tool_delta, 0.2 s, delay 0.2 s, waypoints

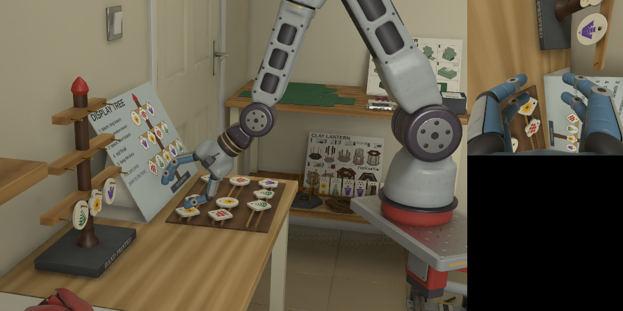R -112 511 1350, -69 72 9, -69 -69 22, 55, tips 19 -36 146, 18 36 147, -18 36 147, -18 -36 147. Base. Camera 614, 1 30 95, 100 -2 0

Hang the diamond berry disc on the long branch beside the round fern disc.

R459471481537497503500t500500500i500500500m500500500r500500500 B500500500
